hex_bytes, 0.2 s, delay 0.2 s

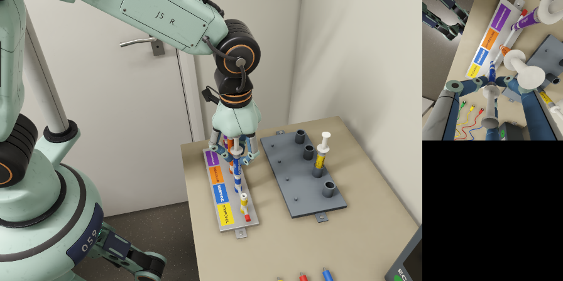R 13 514 471, 0 100 -2, 99 1 16, 17, tips 0 -18 146, 13 8 146, -14 8 146. Base. Camera 650, -6 70 71, 100 9 0

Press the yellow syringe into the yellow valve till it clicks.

7F6802615800800800BF3800821806800800800800800800800800800
